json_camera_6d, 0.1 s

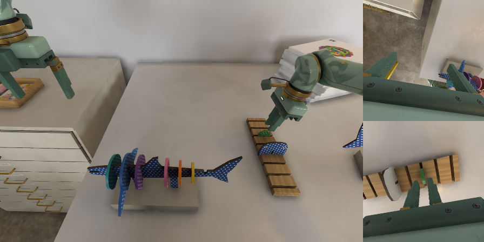R 301 13 583, -17 71 68, 3 -69 72, 18. L -327 -67 412, 0 73 69, 100 0 0, 110. Base. Head 0 43. Camera 484, 0 -73 -69
{"right": {"position": [0.301, 0.013, 0.583], "rotation": [-0.985, -0.139, -0.098, 0.025, -0.688, 0.725], "gripper": 0.018}, "left": {"position": [-0.327, -0.067, 0.412], "rotation": [-0.002, -0.687, 0.727, 1.000, -0.001, 0.001], "gripper": 0.110}, "base": [0.000, 0.000, 0.000], "head": [-0.001, 0.758]}

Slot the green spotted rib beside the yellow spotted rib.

{"right": {"position": [0.301, 0.028, 0.597], "rotation": [-0.985, -0.140, -0.098, 0.026, -0.690, 0.724], "gripper": 0.018}, "left": {"position": [-0.327, -0.067, 0.412], "rotation": [-0.001, -0.687, 0.726, 1.000, 0.000, 0.001], "gripper": 0.110}, "base": [0.000, 0.000, 0.000], "head": [-0.002, 0.758]}
